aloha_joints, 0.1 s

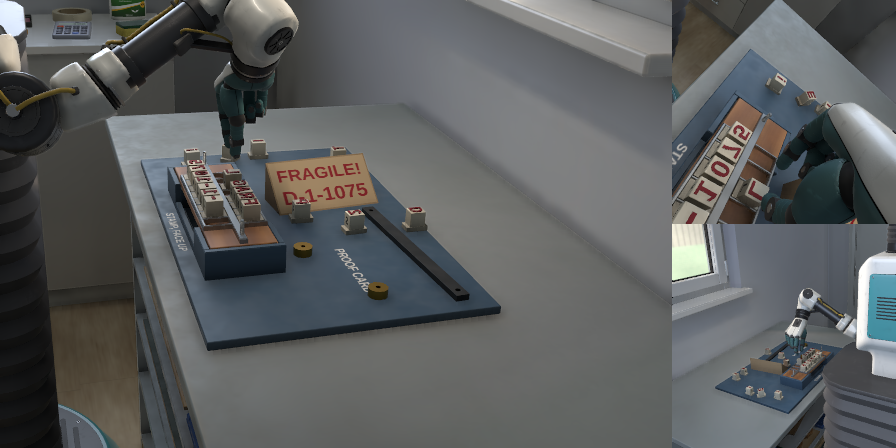R joints 19 25 107 68 -111 -62, 420 -244 124, 0 0 -100, 1 100 0, 13, tips 15 27 124, 16 66 125, 6 44 74, -10 40 66, -21 39 59. Torso joints 412. Base. Camera 149 -1432 548, 31 86 -41, 95 -32 5
[0.335, 0.439, 1.859, 1.191, -1.942, -1.085, 0.14, 0.015, 0.027, 0.124, 0.016, 0.066, 0.125, 0.006, 0.044, 0.074, -0.010, 0.040, 0.066, -0.021, 0.039, 0.059, 0.412, 0.000, 0.000, 0.000]

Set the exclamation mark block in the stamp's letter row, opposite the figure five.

[0.331, 0.431, 1.876, 1.183, -1.948, -1.076, 0.14, 0.015, 0.027, 0.124, 0.015, 0.066, 0.125, 0.006, 0.044, 0.074, -0.010, 0.040, 0.065, -0.021, 0.039, 0.059, 0.412, -0.011, 0.021, 0.016]
